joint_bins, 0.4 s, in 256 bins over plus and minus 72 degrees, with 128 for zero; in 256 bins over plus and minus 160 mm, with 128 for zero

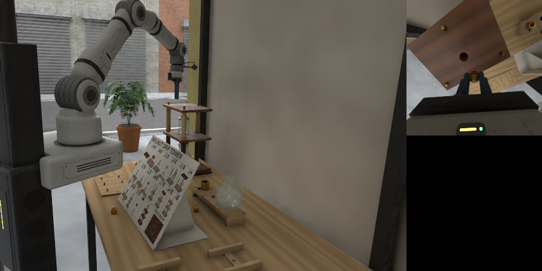R joints -9 39 76 0 66 60, 683 102 1114, -1 0 -100, -78 -63 0, 21. Torso joints 599. Base. Camera -592 -984 1293, 79 57 -22, 59 -81 3

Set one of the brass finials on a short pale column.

135 153 76 128 155 90 28 128 128 128 128
